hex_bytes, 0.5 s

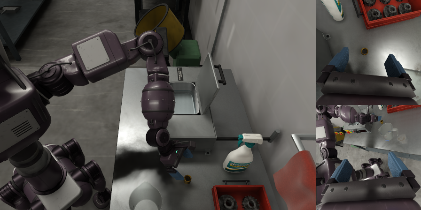R -307 478 105, 56 59 58, 42 41 -81, 94. L 125 830 380, 61 73 -30, -43 -2 -90, 94. Camera 962, 2 77 64, 100 -3 0

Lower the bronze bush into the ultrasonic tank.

8008008008008008000007E87D78148077FF813000
